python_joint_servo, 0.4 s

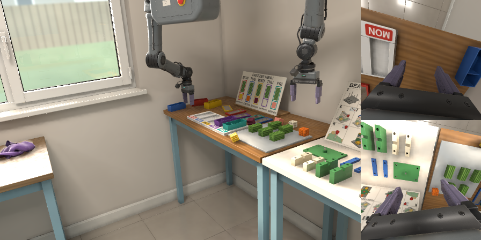R joints 0 101 -72 115 -19 -13 98, 133 -525 1041, 0 0 -100, 0 100 0, 94. L joints -9 4 16 81 -21 -73 -12, 343 349 884, 0 0 -100, 28 96 0, 72. Torso joints 719. Base. Camera -1149 -1015 1400, 68 67 -30, 68 -73 -9
right.servo_j([-0.001, 1.756, -1.249, 2.005, -0.323, -0.227, 1.707])
right.gripper.move(0.094)
left.servo_j([-0.155, 0.061, 0.281, 1.422, -0.364, -1.271, -0.208])
left.gripper.move(0.072)
torso.move(0.719)
base.move(0.000, 0.000, 0.000)

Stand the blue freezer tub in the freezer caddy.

right.servo_j([-0.001, 1.756, -1.249, 2.005, -0.324, -0.227, 1.708])
left.servo_j([0.023, 0.175, 0.482, 1.164, -0.473, -1.235, -0.310])
